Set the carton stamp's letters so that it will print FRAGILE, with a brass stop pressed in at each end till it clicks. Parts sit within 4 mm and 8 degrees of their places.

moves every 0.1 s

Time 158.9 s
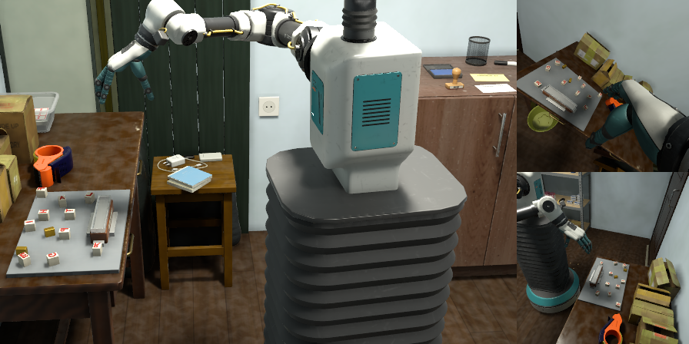C527 R423661658500600500402500480096t515488623i521606624m504606625r487607622l472604602e513629707

R500498498
Rm500498500
Ri498500500m500481499r500489501l500498501
Ri496500500m500456485r500458494l502476507
Ri495500500m502444462r502436467l506446496
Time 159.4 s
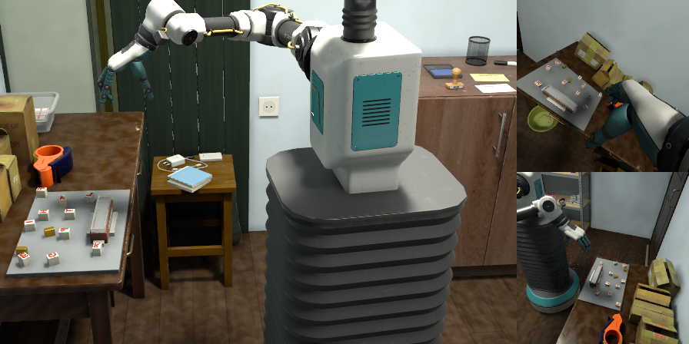C527 R423660658500600500402500480087t515488623i518605624m504574618r487579621l473591608e513629707

Rm502457456r503448447l507438468
Ri498500500m502481468r502476454l504461454
Rm501495486r501496475l502487462
Rm500499493r500500493l500501483
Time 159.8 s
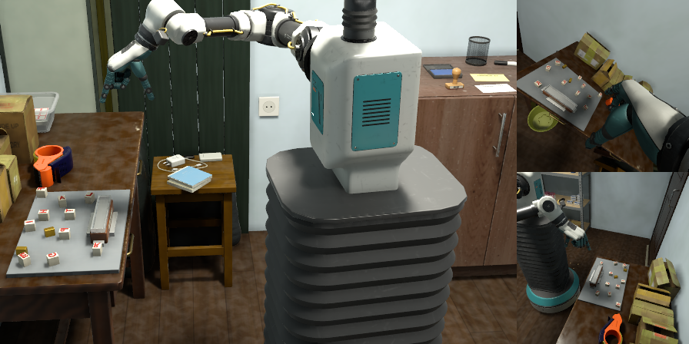C527 R423660658500600500402500480071t515488623i516605624m506543579r490540569l478539563e513629707

Rm500500495
R499496498r500500498
R499490499l501500499e498512496
R500481499e493523490
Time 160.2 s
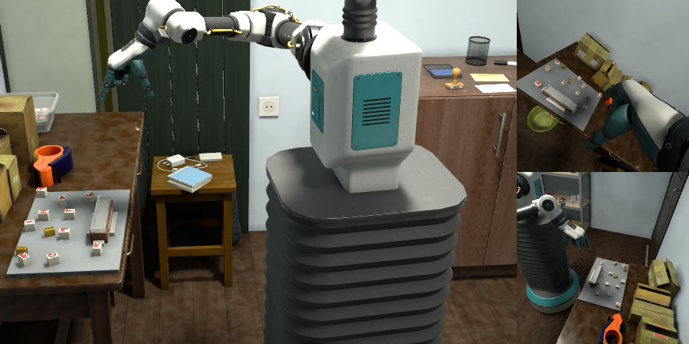C527 R423659659500600500402500480072t515488623i516605624m506544574r490540566l479539560e513629706

R500473498e490521486
R500469497e490508486
R500469498e492497489
R499471498e494491491
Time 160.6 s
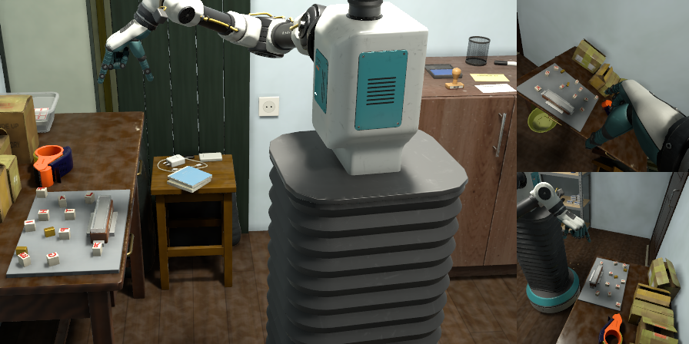C527 R423647658500600500402500480072t515488623i516605624m506544574r490540566l479539560e509635701

R499475498e497487494
R499474498e498483495
R500474499e499481496
R500475498e499481497
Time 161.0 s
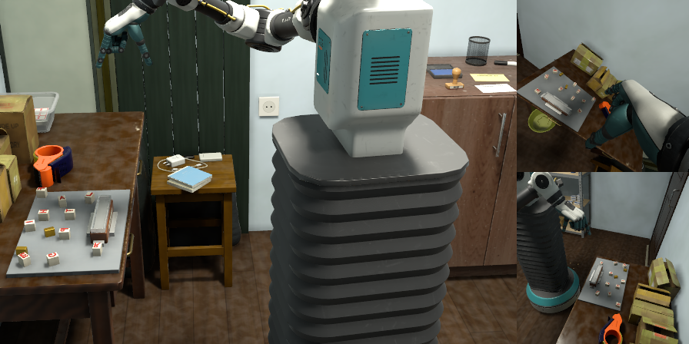C527 R423637658500600500402500480072t515488623i516605624m506544574r490540566l479539560e507629698

R500480498e502480499
R499487498e504483501
hold
hold
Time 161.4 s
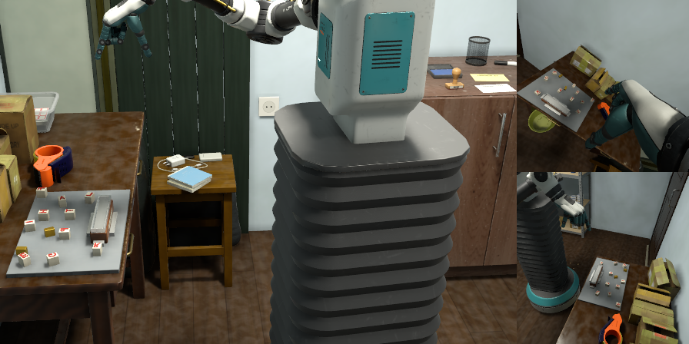C527 R422633658500600500402500480072t515488623i516605624m506544574r490540566l479539560e508624698

hold
hold
R500497498
Rt500505501i499495501
R501501498500502500500t500512501i499489501
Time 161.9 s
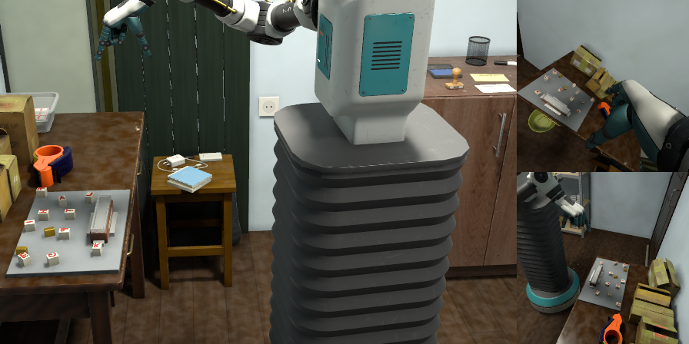C527 R422634658500600500402500480070t515489623i515604624m506544574r490540566l479539560e508624698

R502505497500505500500t500512501i500488501
R503512497500511500500t500513500i500487500
R504519496500516500500t500512500i500487500
R506527495499522500500t500513500i500487500
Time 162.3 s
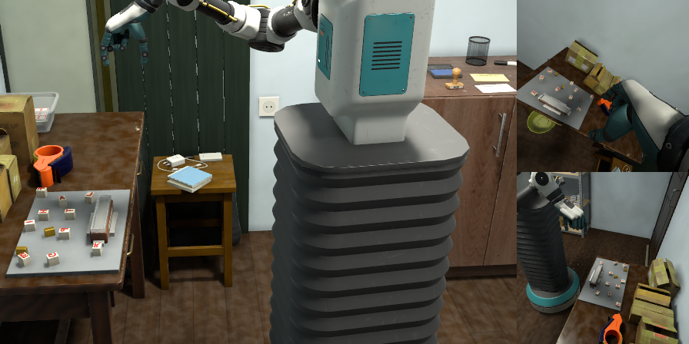C527 R423638658500600499400500493046t515505624i515587625m506544574r490540566l479539560e508630695

R508532494499526500500t500513500i500487500
R509535494499529500500t500512500i500489500
R509536494500530500500t500509500i500495500
R510537494500530500500t500502500i500496500
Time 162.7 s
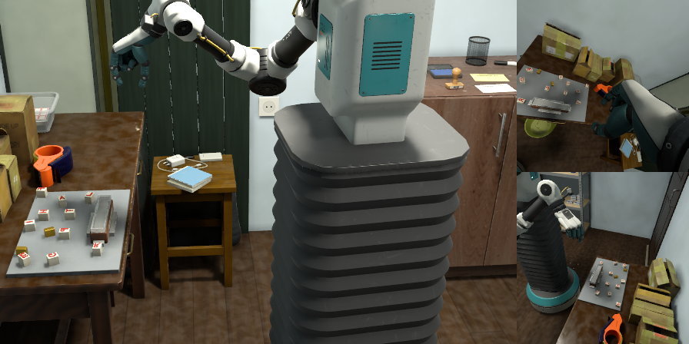C527 R426651656499600497404500528025t515519624i515574625m506544574r490540566l479539560e508653675

R510539494500530500500t500502500
R510539495500530500500t500503499i500494499l500500499
R510539495500531500500t501520495i502479495m500500498r500501498l500500498
R511538495500531501500t500507499i500493499m500500499r500501500l500500499
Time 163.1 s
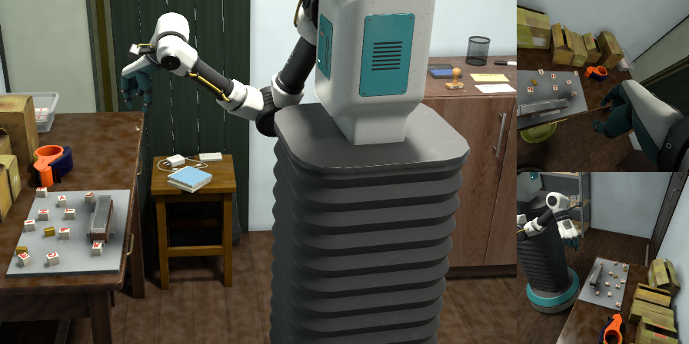C527 R430667655498600497423501564015t515525623i516567624m506543574r490540566l479539559e513667650

R511539494500531501500t500497501i500505501m500500501l500500501
R510539494500530501500i499513503r500500501l500500501
R509538494500530501500m500500501
R510538495500530501500
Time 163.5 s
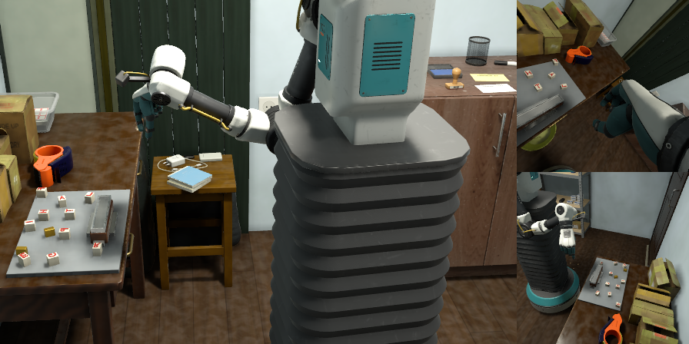C527 R434682653495600497454500589020t515523624i515571625m506543575r490540566l479539560e518672635

R510536495500529501500t500499500
R509532496500526501500
R507525496500521501500
R505517497500515500500
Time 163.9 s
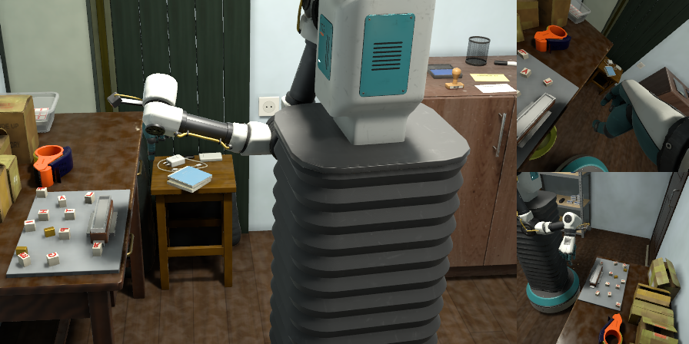C527 R437695652493600499487500599021t515522624i515572626m506544574r490540566l478539560e520672629

R503510497500510500500
R501504498
hold
hold
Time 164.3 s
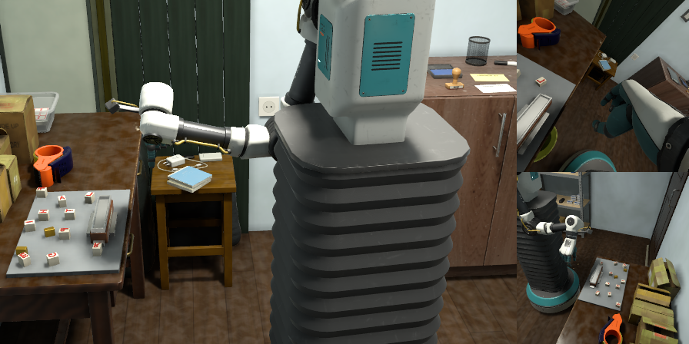C527 R438698651493600500496500600021t515522624i515572626m506544574r490540566l478539560e519672627

hold
hold
hold
R501497499
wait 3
B500500501
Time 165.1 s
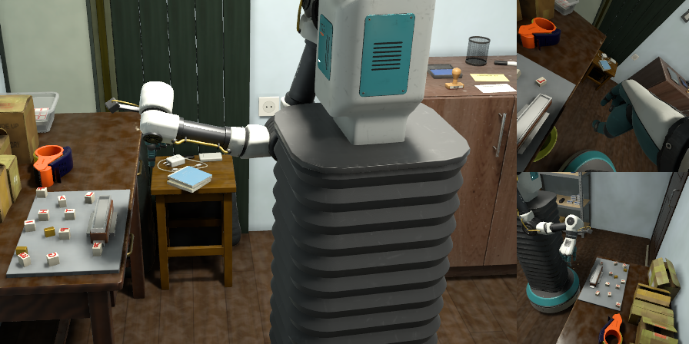C527 R438698651493600500496500600021t515522624i515572626m506544574r490540566l478539560e519672627

B500497507
B501491519
B503483534
B504476549
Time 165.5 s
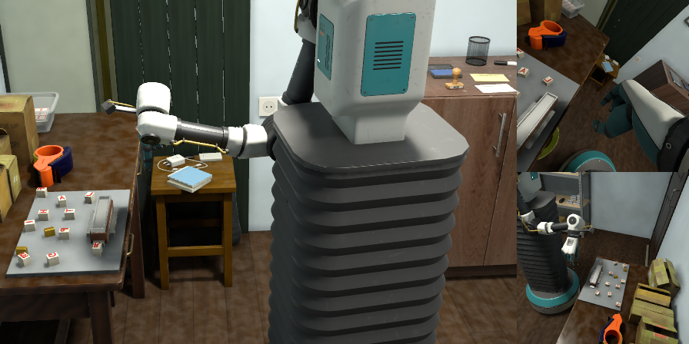C527 R434697648493600500491500600021t515522624i515572626m506544574r490540566l478539560e516672629

B505470560
B506467568
B507464575
R500498498 B508462579
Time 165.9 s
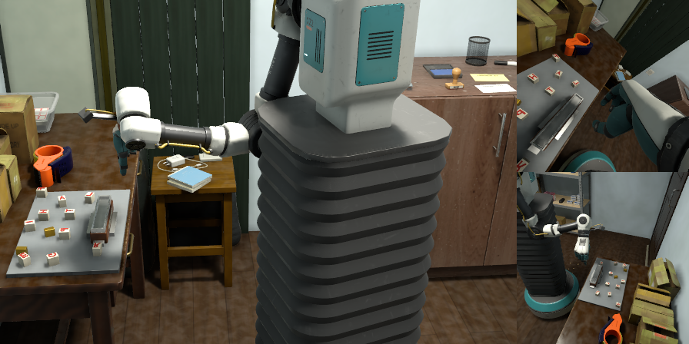C527 R419698638494600498473500596021t515522624i515572626m506544574r490540566l478539560e503672634

B508462579
B508463577
B506466572
B505470563
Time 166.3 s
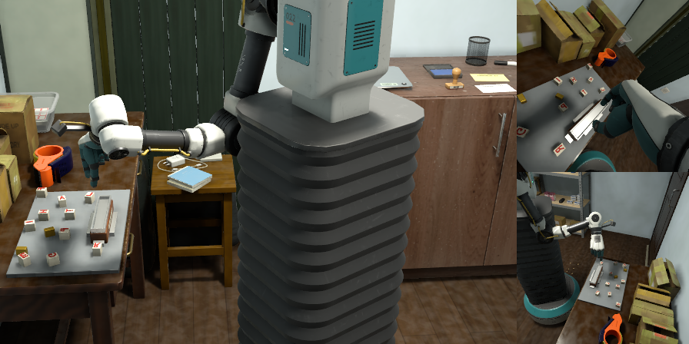C527 R404698622494600497452500588021t515522624i515572626m506544574r490540566l478539560e487672635

B504475553
B504481540
B502488526
B501495511
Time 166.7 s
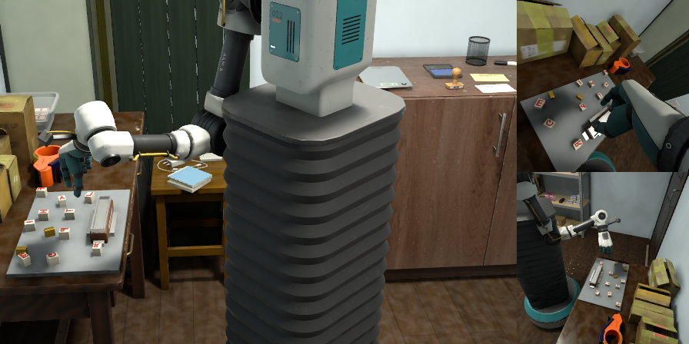C527 R397698611495600496442500581021t515522624i515572626m506544574r490540566l478539560e479672635

hold
hold
hold
hold
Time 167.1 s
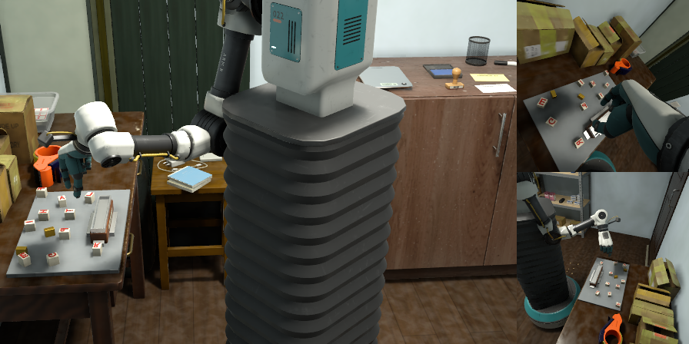C527 R398697610494600496442500581021t515522624i515572626m506544574r490540566l478539560e478672635

hold
hold
hold
hold
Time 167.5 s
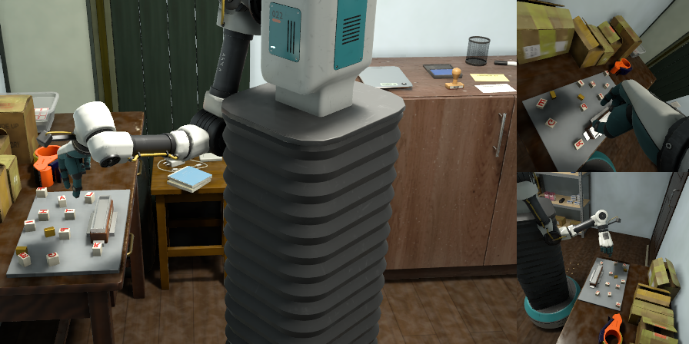C527 R397698611495600496442500581021t515522624i515572626m506544574r490540566l478539560e478672635

R503500499499496501500i500499500
R504502498498491502500t501511498i501488498m500500499r500500499l500500499
R507507497497484504500t500502500i500497500m500500499r500499500l501500500
R510511495495477505500t501517496i502484496m500500498r500500499l501500499
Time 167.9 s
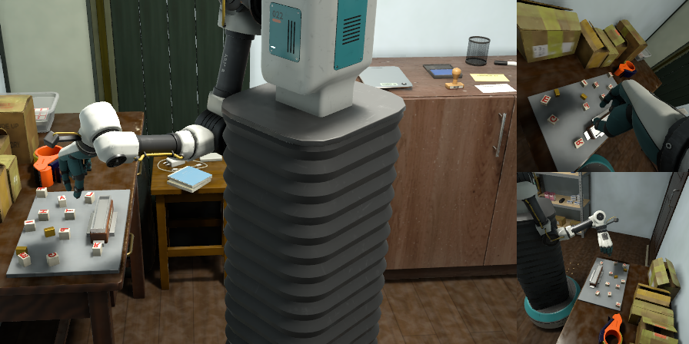C527 R398699610493600494434500575011t516528623i516565625m506543574r490540566l478539559e482673638

R514518494493469506500t499497501i499504501m500500501r500500501l500500501
R516521493491464507500m500500501
R517522492491464506500
R517522492490466505500
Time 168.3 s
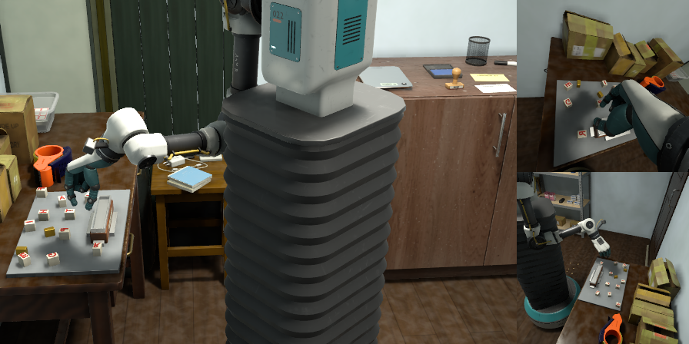C527 R403707607491598480408500540015t515526624i515568626m506543574r490540566l478539560e495675653

R516522491491469503500
R515524491492473502500
R511526492494480501500
R508528495495487500500
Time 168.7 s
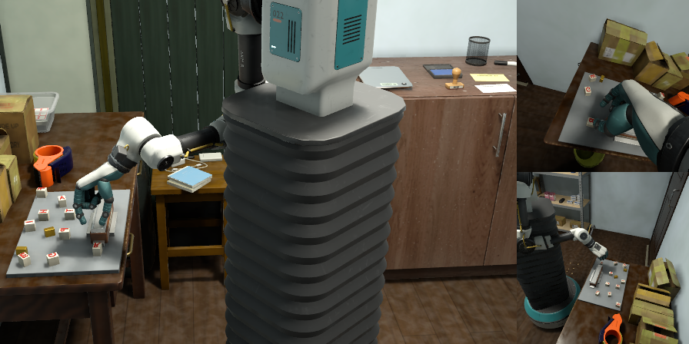C527 R409716604498595468400500505016t515525624i515569626m506544574r490540566l478539560e499673666

R504523497497493500500
R502516498
R501508498
hold
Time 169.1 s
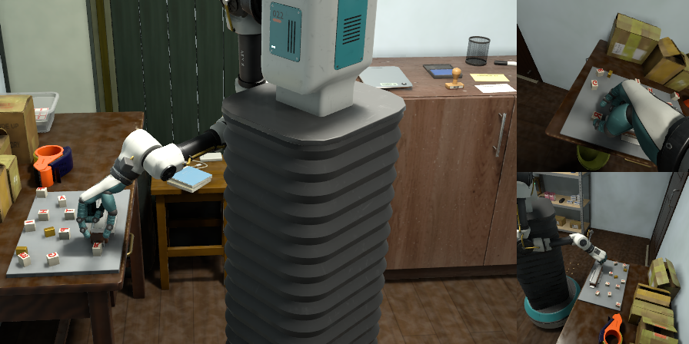C527 R411723603500594466400500499016t515525624i515569626m506544574r490540566l478539560e500672667

R500499499
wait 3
R500499499
hold
R499499498
hold
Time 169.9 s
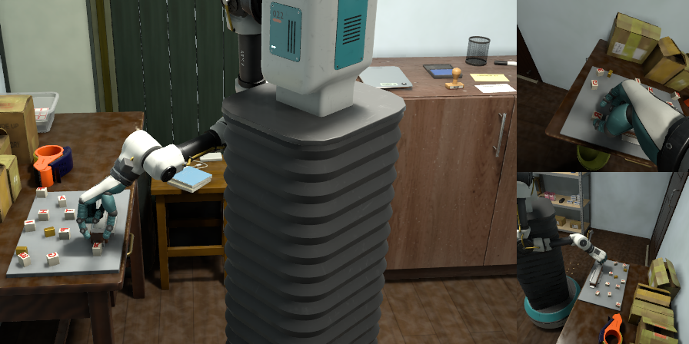C527 R410724603500594465400500499016t515525624i515569626m506543574r490540566l478539560e500672667

hold
hold
R500504499500499500500
R500508499501497500500
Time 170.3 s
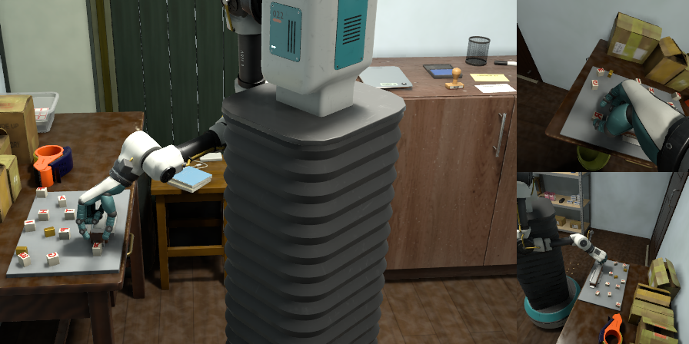C527 R410725603501594465400500498016t515525624i515569626m506544574r490540566l478539560e499672667

R500513499
R500514499500498500500
R501513499500499500500
R501510499
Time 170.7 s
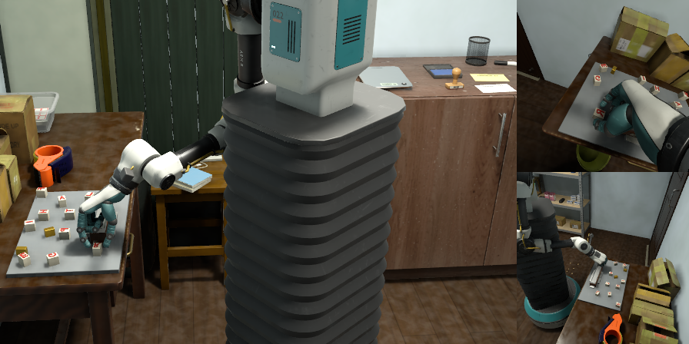C527 R410730603501594466400500496016t515525624i515569626m506544574r490540566l478539560e499673667

hold
hold
hold
R501507499t500506500i500494500
R502508499
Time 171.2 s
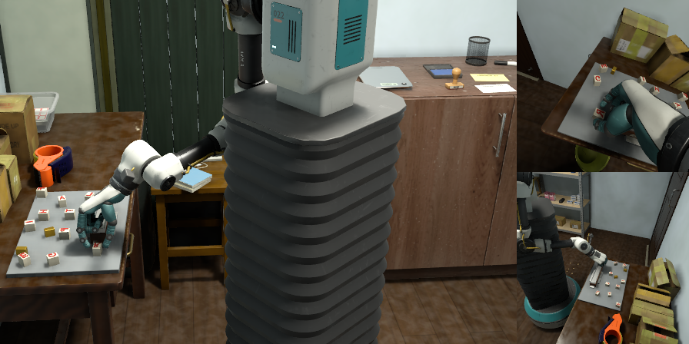C527 R410730603500594467400499495015t515526624i515568626m506543574r490540566l478539560e499673666

R503509499i500494500
Rt500501500
Rt501513496i502486495m500500499r500501499l501500498
Rt503527489i505472488m500500497r500500498
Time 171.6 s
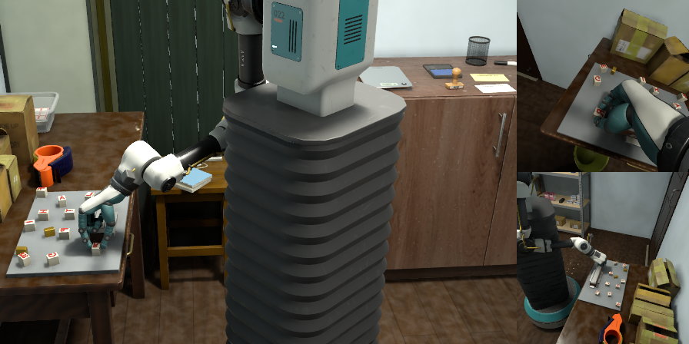C527 R410730603499594467400498495006t515531624i516561625m506543574r490540565l478539560e499673666

R503508499t505535483i507466482r500500497l501500497
Rt505535483i507466482m500500497r500500497
Ri507467482m500500497l501500497
Rt504532486i506469484m500500497r500500497
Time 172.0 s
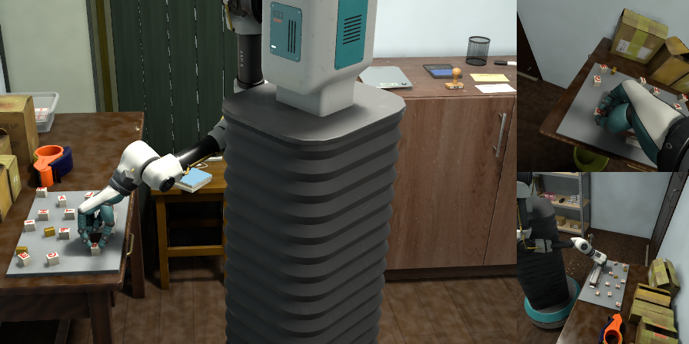C527 R409730603500595467400498495003t515534623i516560625m506544570r490541562l479539557e498673666

R505502499t503527489i505473487m500500497r500500497l500500498
R505494500t503522492i504478491m500500497r500501497l500500498
R504480501499503498500t502517494i502482493m500500497l500500498
R502466504499506499500t502513496i501486495m500500497r500501497l500501498
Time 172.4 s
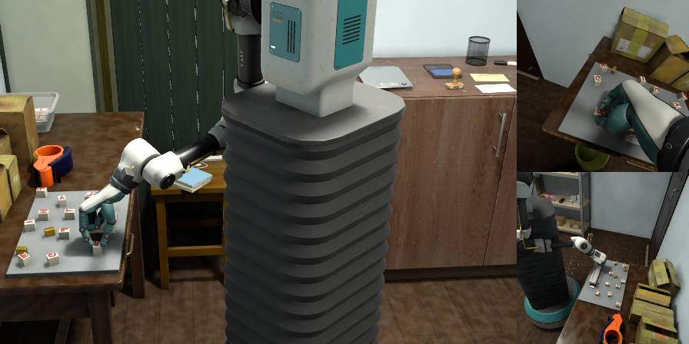C527 R410728603501594467400500496004t515533624i516560625m506544567r490542559l479539554e499673667

R500461511499514500500t502507498i501492498m500500497l500501498
R500466520499523500500t501503499i500496499m500501498r500501498
R500480527500531500500t501506498i501494498l500501499
R500491531500536500500t501509498i502491497
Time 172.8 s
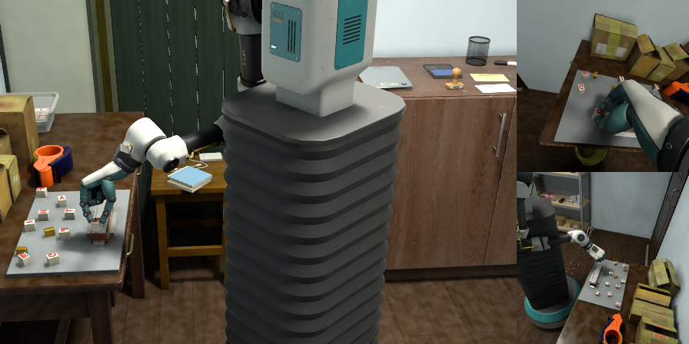C527 R410715610493594466402500522006t515532624i515561625m507545564r490543557l478541552e502672669

R499498533500539500500t501514496i502487495
R499500533500540500500t502521493i503480492
R498500533500540500500t503527489i504475489m500500499
R499500533500540499500t504528488i505474488
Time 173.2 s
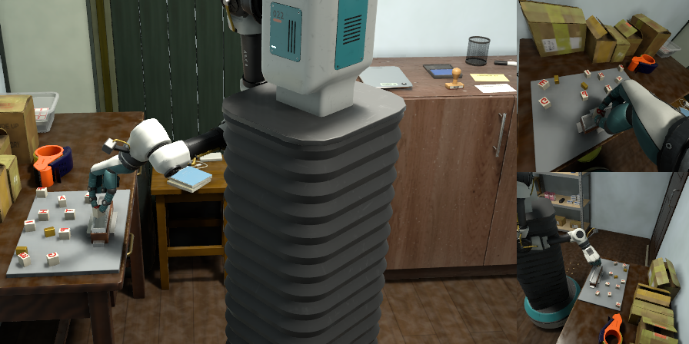C527 R409715623477594474426501567005t515533624i516560625m507545564r490543556l478541552e503672666

R498499533500540499500t504527489l500501499
R498500532500539500500t504525490i504474489
R498500529501536500500t503524490i504476489
R498501524501531500500t503522492i504478491
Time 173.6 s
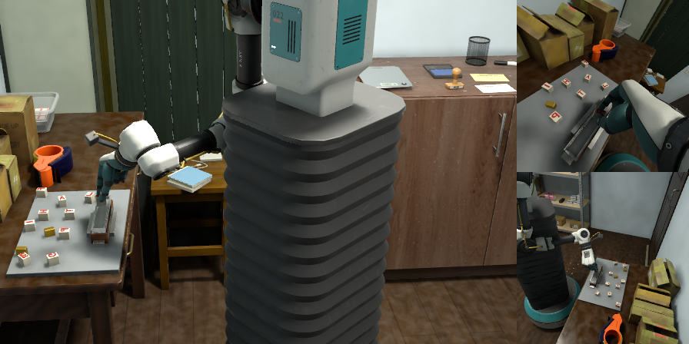C527 R407715636467594487468501595004t515533624i516560625m507545563r490543556l478542551e496673664

R499502516500522499500t502518494i503482493
R499504510500514500500t502513496i502487495r499500499
Rt501506498i501494498m500500499
R500500501501502500500t501504499i500496499m500500501r500500501l501499501
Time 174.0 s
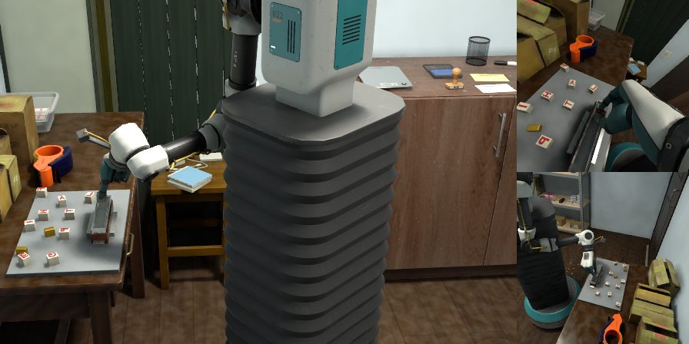C527 R407717642465594495489501599005t515532624i516560625m507545563r490543556l478542551e492673664

Rt501505499i501495499m500500502l501499502
Rt501509498i501491498
Rt502510497i502489497m500500501l500501500
R500500499m500500499r500500499
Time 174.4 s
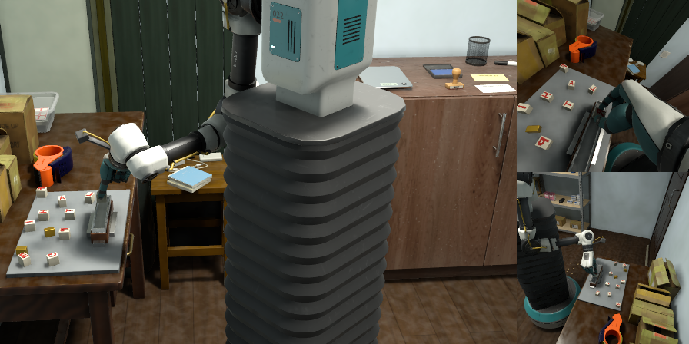C527 R406717642465594496490501599005t515532624i515561626m507545564r490543557l478541552e491673664

R501502500t501508498i501491497
R501504500t500507499i501493498
R501506500t500506499l501499500
R501507499i501494498m500500501r500500501
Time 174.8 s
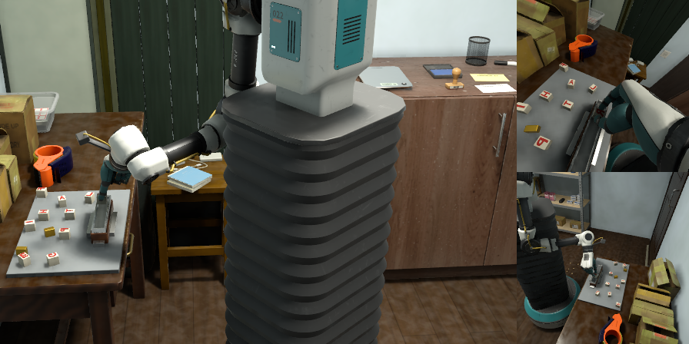C527 R407718642465594496490501599006t515532625i516560625m507545563r490543557l478542551e492673664

R501507499t501506498i501495498l501499501
R500506499t500505499i500496499m500500503r500499502l500499502
R500506499m500499503r500499502
R500505499t501507498i501493498
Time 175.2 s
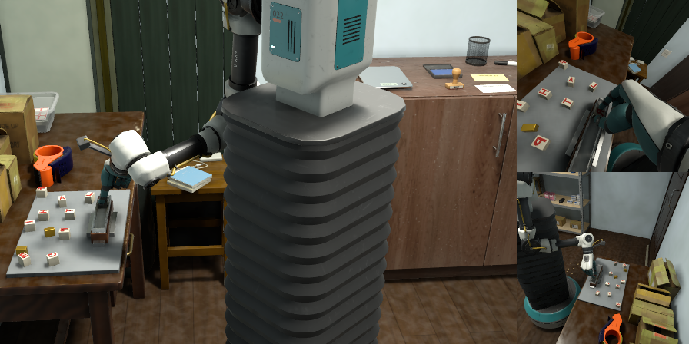C527 R407721642465594496490501599006t515532624i515561626m507544566r490542558l478540553e492673663

R501503499
R501503499m500500499r500500499
Rt500509498i501492498l501501499
Rt501513496i502488496m500501498
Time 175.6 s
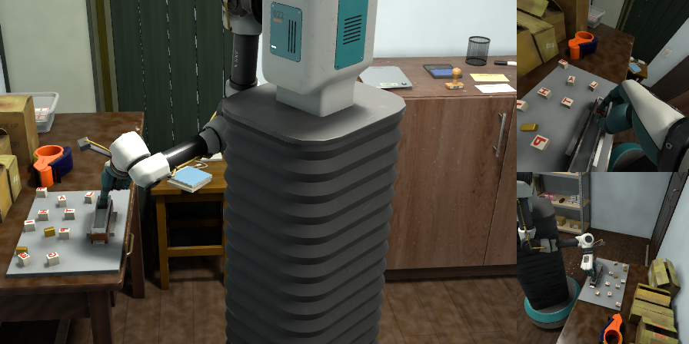C527 R407722642465593496490501599005t516532624i516560625m507544566r490542558l478541553e492673663

Rt501519494i503482494m500501498r499501498
Rt501520493i503481493l500501499
Rm500500498
R500502499t501518494i502482493l500500499
R500503499t501516495i502484495m500500499r500501499
Rt501515495i502486495
Rt501514496i502487496
Rt501511496i502489496
Rt500510497i501490497
Rt500509497i501491497
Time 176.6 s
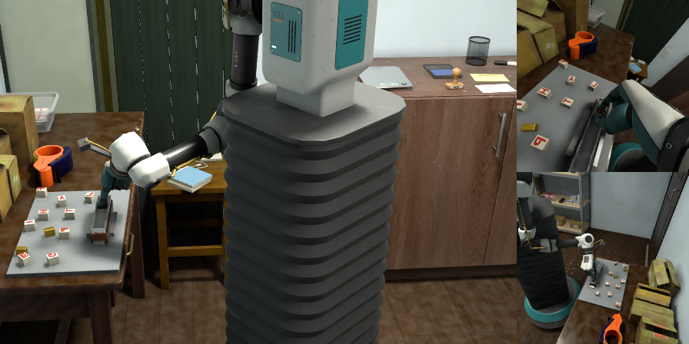C527 R406722642465593496490501599005t515532624i516560625m507545563r490543556l478542551e492673663

Rt500505499i501495499
Rt500501500i500500501
Rt500498500i500502500
Rt500496500i499504500
Rt500490500i500510499m500500502r500499502l500499501
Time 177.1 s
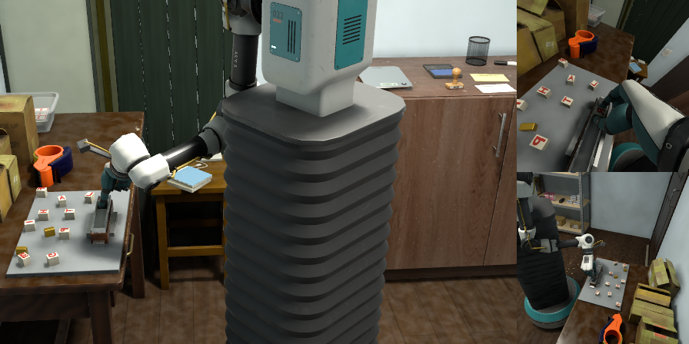C527 R406723642465594496490501599009t515530624i515562626m507545563r490543556l478542551e492673663

Rt500490500i500511499m500497504r500498506l500499504
Rt500494500i500507500m500499507r500499504l500499503
Rr500497504l501499505
R501495499m499501506r500498504l501499504
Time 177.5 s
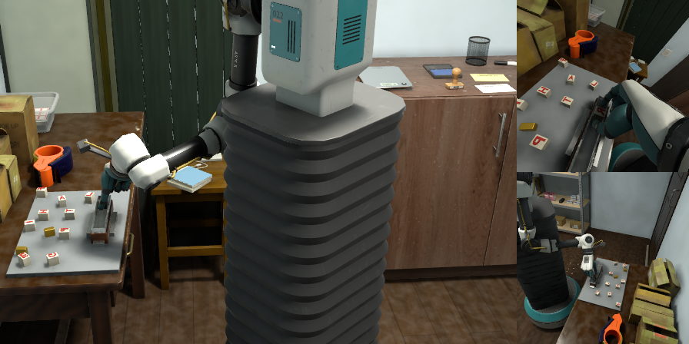C527 R407723642465594496490501599021t515521624i515572625m507543569r490541561l478540555e492673663

R500489499m499500505r500499504l501499504
R493485504500494498500r500501503
R480486512501483496500r500500502
R468489520502472493500l500500501
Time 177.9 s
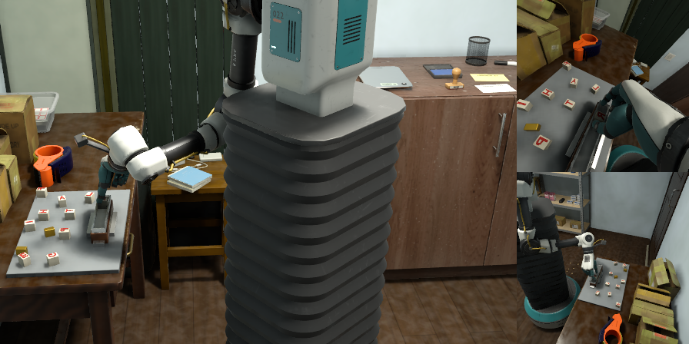C527 R404719643468594493481501598021t515521624i515572626m506543574r490540565l479539559e490672667

R460494525503466492500r500500501
R456498526504463491500
R455502526505462492500
R455504525507462493500
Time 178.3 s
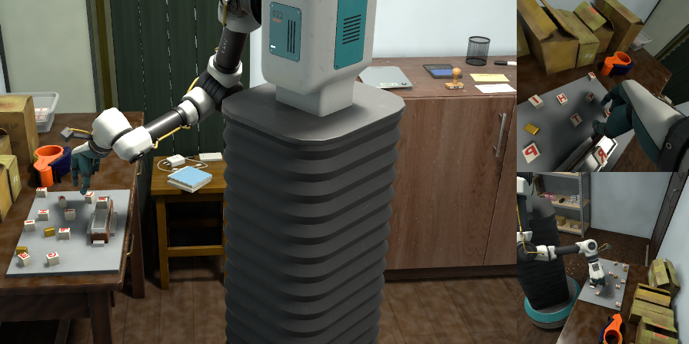C527 R388719653484598486439501579021t515521624i515572626m506543574r490540566l478539560e476662687

R456506525508462494500
R457507524508463495500
R457508524508463496500
R460507522508466497500
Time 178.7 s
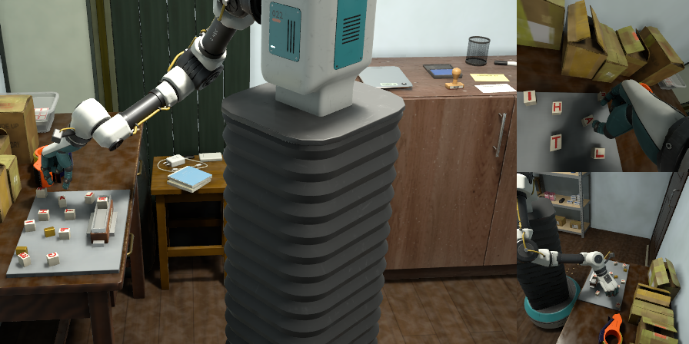C527 R371722662498600492408501540021t515521624i515572626m506543574r490540566l478539560e463652695

R465506520508470499500
R473503515506477500500
R483502510504484500500
R491500505502491500500
